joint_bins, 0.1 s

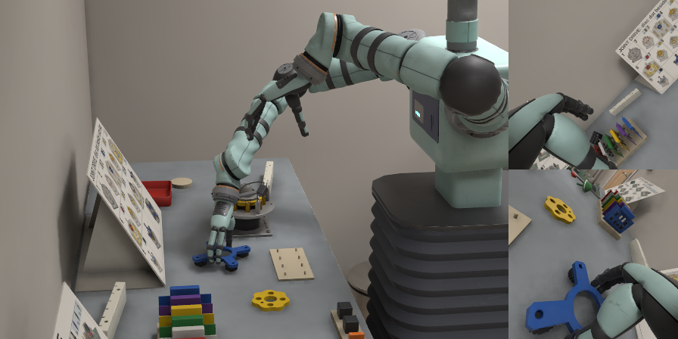R joints 71 39 -95 76 106 -25 -18, 516 -69 25, 1 2 -100, 43 90 2, 70, tips 13 -2 105, 18 81 105, 3 81 106. L joints 100 88 -70 126 110 -91 91, 437 240 404, 0 0 -100, -100 0 0, 81, tips 13 10 103, 18 -89 104, 3 -90 105. Torso joints 306. Base. Camera 643 1691 859, -11 -93 -34, -99 11 0

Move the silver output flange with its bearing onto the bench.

128 128 128 128 128 128 128 241 128 127 128 128 128 128 128 128 128 128 128 128 128 128 128 128 255 128 128 128 128 128 128 128 128 128 128 128 128 128
